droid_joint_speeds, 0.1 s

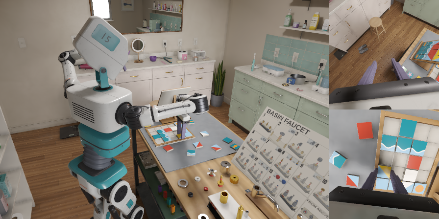R joints 107 49 -120 104 -83 70 82, 456 -253 36, 0 0 -100, 51 86 0, 46. L joints 137 55 -102 101 95 -96 57, 502 321 370, 48 13 -87, 26 -97 0, 55. Torso joints 374. Base. Camera -624 -900 850, 72 52 -45, 59 -81 1

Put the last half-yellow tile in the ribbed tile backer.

[0.00, -0.01, 0.00, -0.01, 0.01, 0.00, 0.00, 0.52, 0.00, 0.00, 0.00, 0.00, 0.00, 0.00, 0.00, 0.57, 0.000, 0.000, 0.000, 0.00]
